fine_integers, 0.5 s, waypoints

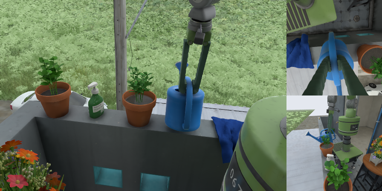R 214 -415 223, -4 -16 -99, 99 -11 -2, 16. Camera 419 245 552, -5 -87 -49, -100 4 4
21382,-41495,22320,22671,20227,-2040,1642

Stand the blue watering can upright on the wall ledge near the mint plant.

22369,-42212,19269,22833,18864,-3104,30
